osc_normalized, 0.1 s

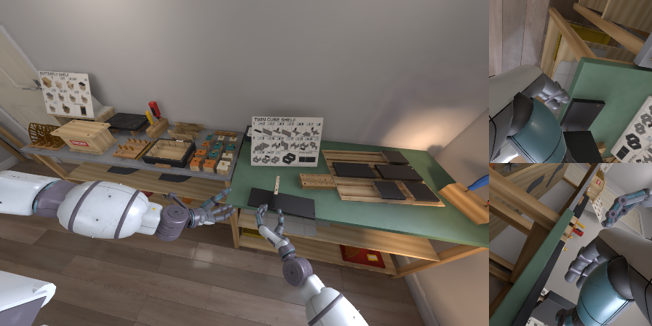R 530 -48 53, 100 -7 1, 7 100 0, 44, tips 21 26 153, 30 90 155, 6 90 154. L 498 145 144, 74 -67 0, 0 0 100, 119, tips 22 13 152, 30 -129 154, 5 -130 154. Base. Camera 131 14 754, 70 12 -71, 17 -99 0

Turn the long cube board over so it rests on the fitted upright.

[0.087, -0.010, -0.001, 0.003, -0.008, 0.000, 0.40, 0.001, 0.013, 0.000, 0.000, -0.012, 0.000, 0.000, -0.012, 0.000, 0.000, 0.000, 0.000, 0.000, 0.000, 0.000, -1.00, 0.000, 0.000, 0.000, 0.000, 0.000, 0.000, 0.000, 0.000, 0.000, 0.000, 0.000, 0.000]
